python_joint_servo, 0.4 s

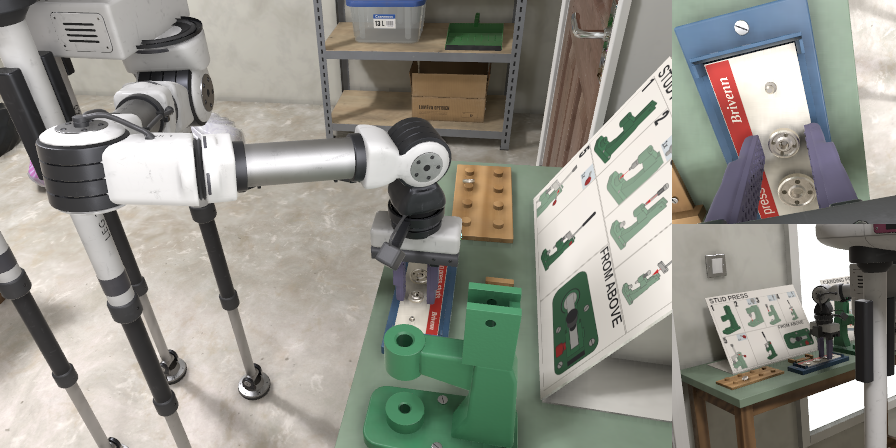R joints 78 102 -93 109 -79 82 -63, 676 -187 36, 1 0 -100, -100 -5 -1, 31. Torso joints 560. Camera 776 -755 596, -27 75 -60, 95 29 -8
arm.servo_j([1.363, 1.788, -1.626, 1.904, -1.382, 1.439, -1.095])
arm.gripper.move(0.031)
torso.move(0.560)

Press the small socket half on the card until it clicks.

arm.servo_j([1.364, 1.794, -1.618, 1.902, -1.373, 1.445, -1.096])
arm.gripper.move(0.028)
